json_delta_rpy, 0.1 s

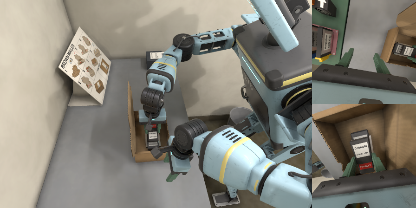R 547 59 72, 1 -1 -100, 100 1 1, 45. L 503 289 153, 26 1 -97, 3 -100 0, 60. Base. Camera 567 600 801, -5 -69 -72, -100 7 0

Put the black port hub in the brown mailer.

{"right": {"position": {"x": 0.2, "y": 0.0, "z": -6.8}, "grip": 0.32}}
